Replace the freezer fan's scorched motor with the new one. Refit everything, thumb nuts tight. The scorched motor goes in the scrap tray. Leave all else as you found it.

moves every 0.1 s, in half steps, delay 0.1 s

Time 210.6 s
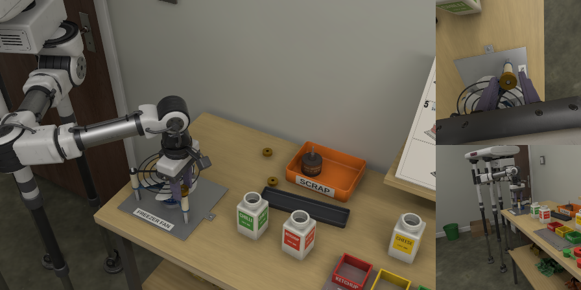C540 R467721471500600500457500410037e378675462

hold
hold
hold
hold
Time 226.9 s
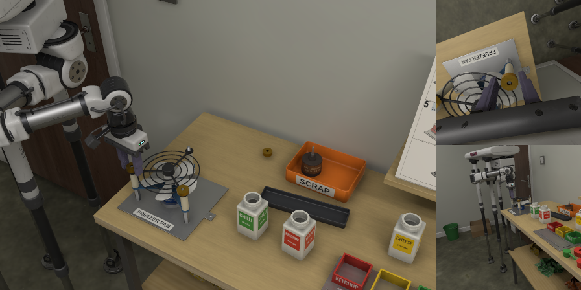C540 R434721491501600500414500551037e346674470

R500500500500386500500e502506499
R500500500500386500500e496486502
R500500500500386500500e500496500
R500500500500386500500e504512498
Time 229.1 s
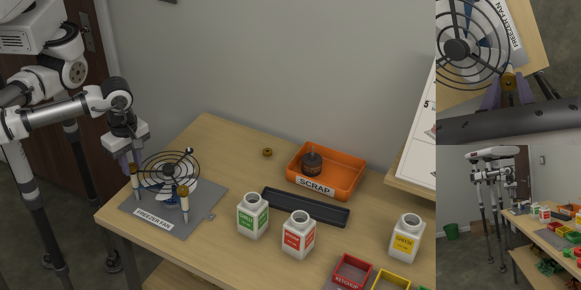C540 R434721492500600500429500429027e346671470

R498500496500622500500e492462511
R498500496500622500500
R498500496500622500500e497458512
R499500498500620500500
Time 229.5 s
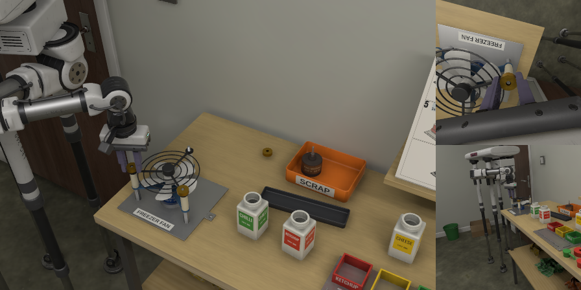C540 R433721492500600500402500522027e345663472

R499500498500620500500e498454514
R499500498500622500500
R499500498500622500500e499480507
R499500498500620500500
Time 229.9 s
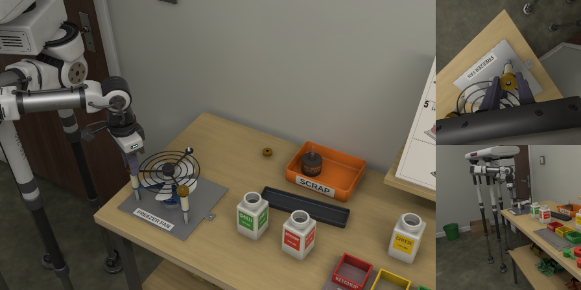C540 R433721492501600500456500590027e344654475

R499500498500620500500e499492503
R499500498502622499500e500504500
R499500498502622499500
R499500498502620499500e500504500
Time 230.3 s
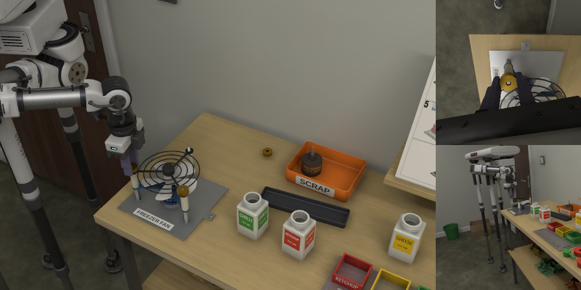C540 R433721492500600499531500595027e345652476

R499500498502620499500e500506500
R499500498502620499500e498516496
R501500497500614500510
R499500498500572500500
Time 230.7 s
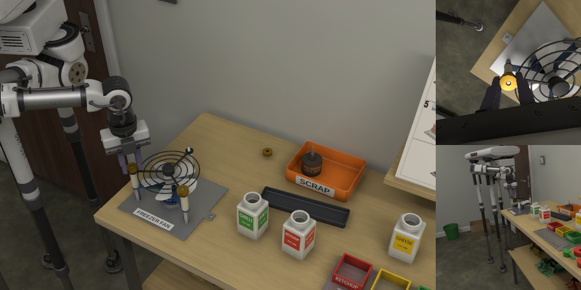C540 R433721492500600500597500525027e345653475

hold
R499498498500506500500
R502500499500494500500
R500500500500452500500
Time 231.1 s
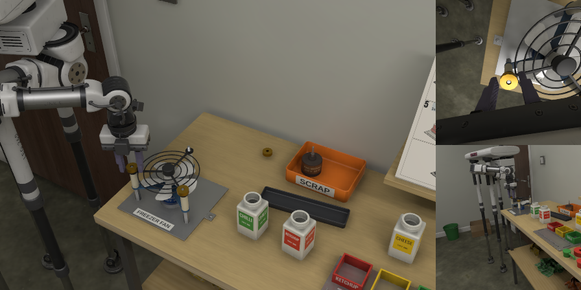C540 R433721492500600500600500493037e345652476

R500500500500410500500
R500500500500390500500e498542487
R500502500500386500500
R500500500500386500500e504538489
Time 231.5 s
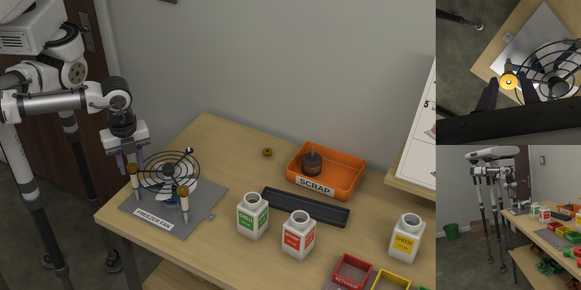C540 R433721492500600500593500537037e345658474

R502500499500388500500
R500500500500386500500e503532492
R500500500500386500500
R500500500498386501500e503530492
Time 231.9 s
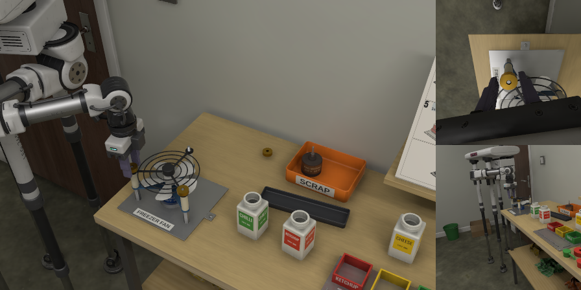C540 R433721492501600500522500598037e345667472

R500500500499386498500
R500500500500386500500e506528495
R500502500498386501500
R501502502500386500500
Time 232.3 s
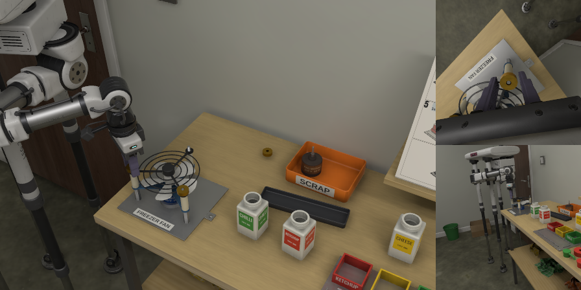C540 R433721491501600500441500580037e346674470

R500500500500388500500e500500500
R500500500500388500500e496482502
R500498500499386498500e498500501
R500500500499386498500e502516499
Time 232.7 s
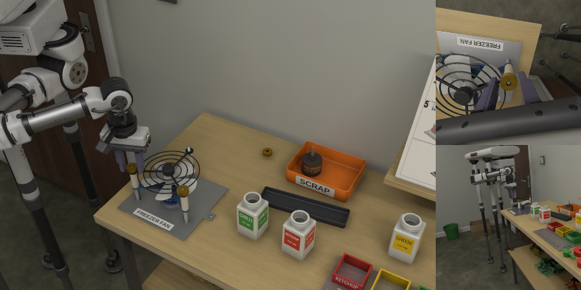C540 R433721492500600500400500508037e347676470

R500500500500386500500e498490501
R500500500500386500500e498490501
R500500500500386500500
R500500500499386498500e505528497
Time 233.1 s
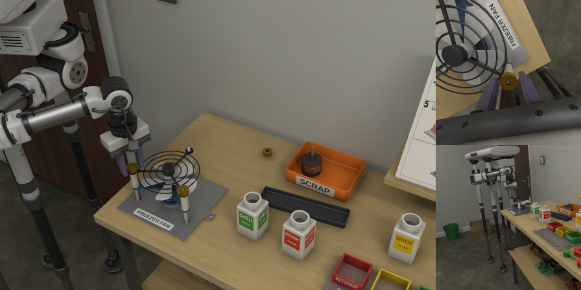C540 R433721492500600500429500430037e347676470

R500500500499394498463
R500500500500434500500
hold
R500500500500496500500
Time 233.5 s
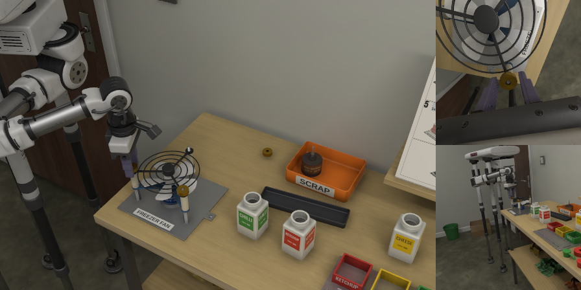C540 R433721492500600500492500400037e348681469

hold
hold
hold
hold
R499500498500550500500e495484503
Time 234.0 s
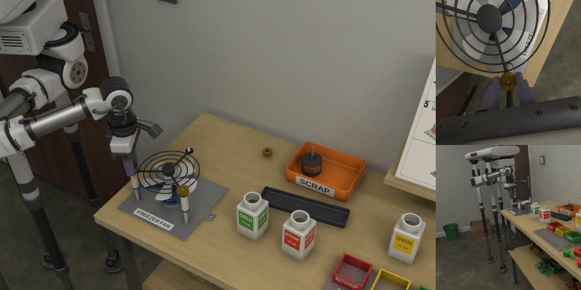C540 R433721492500600500493500400027e348681469

R499500498500600500500e494466505
R499500498500618500500
R499500498500620500500e494472505
R499500498500620500500
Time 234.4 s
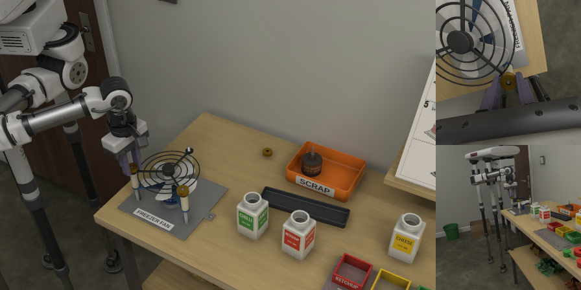C540 R433721492501600500440501420027e347677470

R499500498501620502500e494464505
R499500498501618502500
R499500498500618500500e493462508
R499500498500620500500
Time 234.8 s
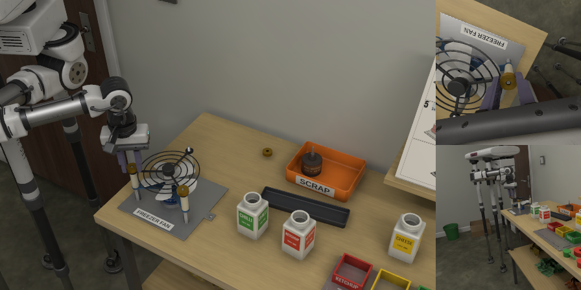C540 R433721492501600500400501497027e345670471

R499500498500620500500e495462509
R499500498500620500500e494456512
R499500498502620499500
R499500498502620499500e495460513
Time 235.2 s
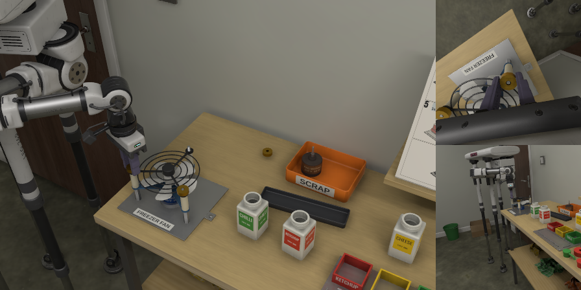C540 R433721492501600500444501583027e345661473

R499500498500620500500
R499500498500620500500e502456514
R499500498500620500500e500486504
R499500498502620499500
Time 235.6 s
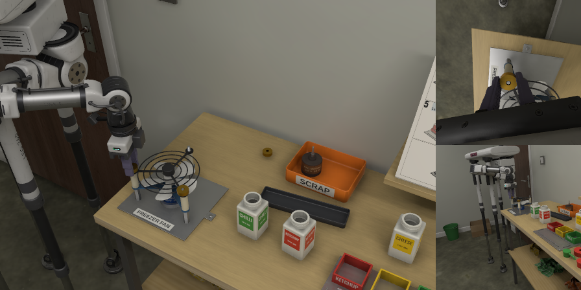C540 R433721492501600499529500596027e345653475

R499500498502620499500e501498502
R499500498502620499500e498502501
R499500498502620499500e498502501
R499500498502618499500e497506499
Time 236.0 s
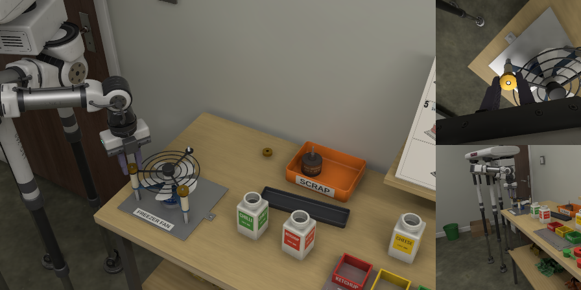C540 R433721492500600499588500547027e345652476

R499500498502610499510
R499500498500570500500
R499500498500526500500
hold
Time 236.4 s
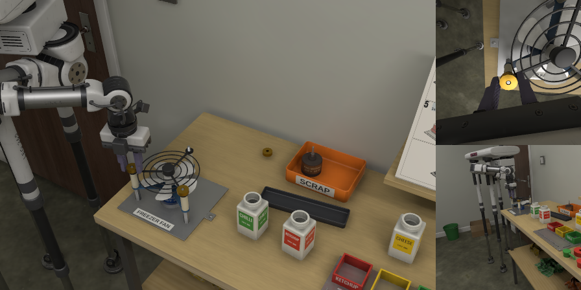C540 R433721492500600499597500475037e345651476

R500500500500494500500
R500500500500454500500
R500500500500410500500
R500500500500390500500e498540487
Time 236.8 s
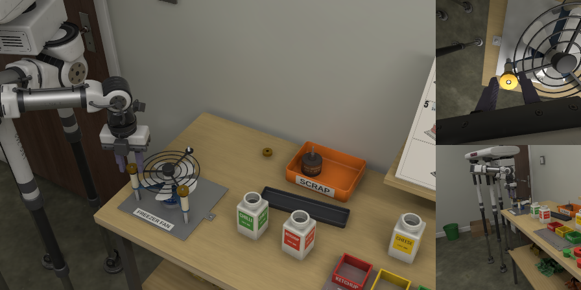C540 R433721492500600500599500488037e345653475

R501500502500386500500
R501502502500386500500e499538489
R500502500500386500500
R500500500500386500500e503534492
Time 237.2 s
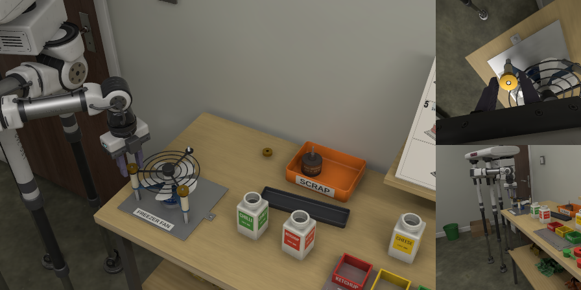C540 R433721492501600500567500574037e345662473

R500500500500386500500
R500500500498386501500e503530492
R500500500498386501500
R500500500500386500500e504532494
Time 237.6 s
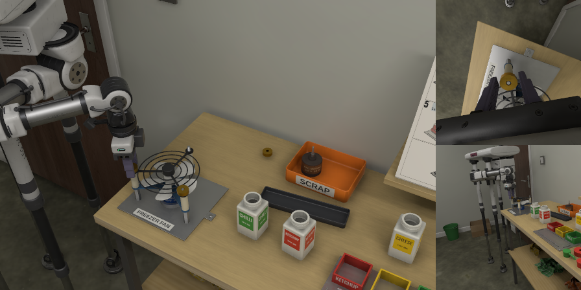C540 R433721492501600500488500599037e345669471

R500500500500386500500
R500500500500386500500e505524496
R502500499500386500500
R500500500500386500500e500496500
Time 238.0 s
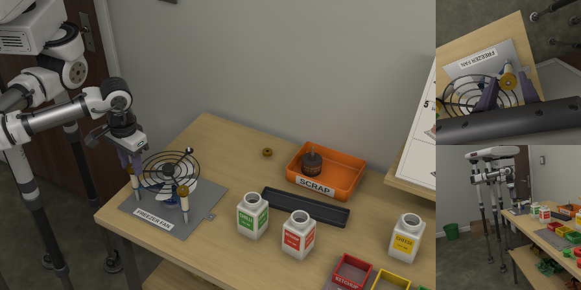C540 R433721492500600500417500556037e346676470

R500500500500386500500e496484502
R500500500499388498500
R500500500499388498500e502514499
R500500500500386500500e498488501
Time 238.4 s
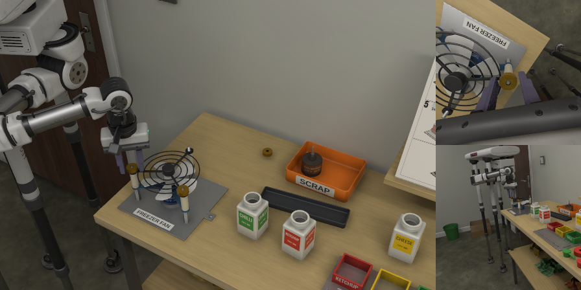C540 R433721492501600500403501474037e347677470

R500500500498386501500e500488500
R500500500500386500500
R500500500500394500463e503526496
R500500500500434500500
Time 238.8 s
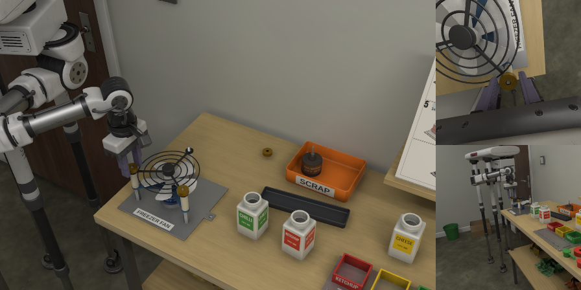C540 R433721492500600500456500410037e347678469

R500500500500476500500
hold
hold
hold
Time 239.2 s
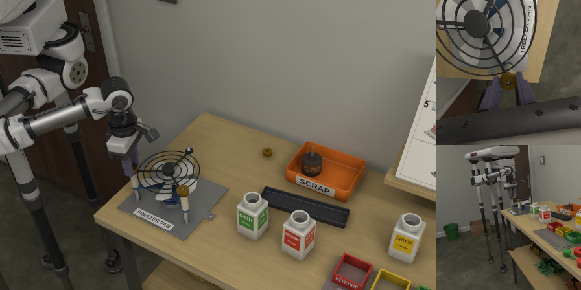C540 R433721492500600500474500403027e347680469

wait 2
R500500500500546500500e496486502
R500500500500592500500
R500500500500610500500e495470504
R500500500500610500500
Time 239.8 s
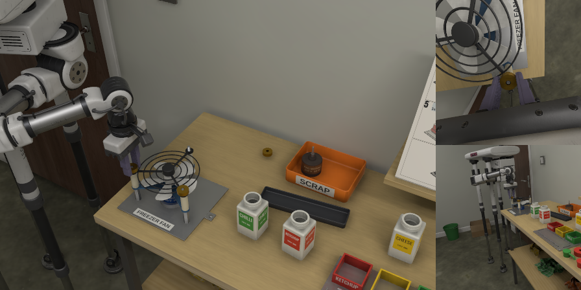C540 R433721492500600500452500412027e347677469

R499500498500610500500e492470506
R499500498500610500500
R499500498500610500500e494468507
R499500498500610500500
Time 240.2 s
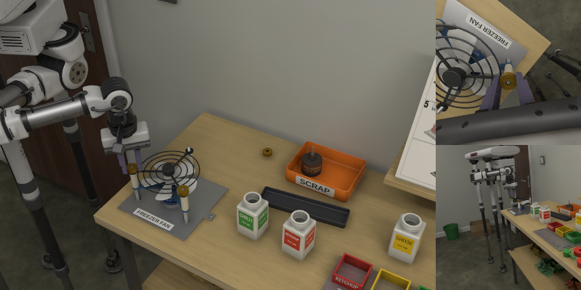C540 R433721492500600500403500475027e346671471

R499500498500612500500e497466508
R499500498500612500500
R499500498500610500500e498462510
R499500498500610500500
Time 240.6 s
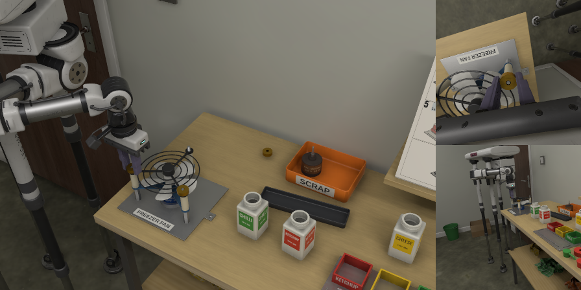C540 R433721492500600500423500564027e345664472

R499500498500610500500e499460512
R499500498500610500500
R499500498500612500500e500458513
R499500498502612499500e497482508
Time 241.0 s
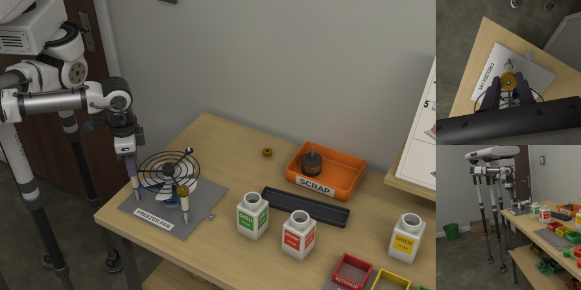C540 R434721492500600500495500600027e345656474

R499500498500610500500e498498501
R499500498500610500500
R499500498500610500500e497504499
R499500498500610500500
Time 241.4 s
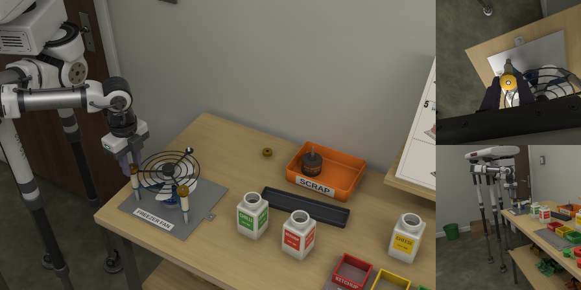C540 R434721492500600500563500578027e345652476

R499500498500610500500e496508497
R499500498500610500500e496506497
R499500498500610500500
R499500498500612500500e500500500
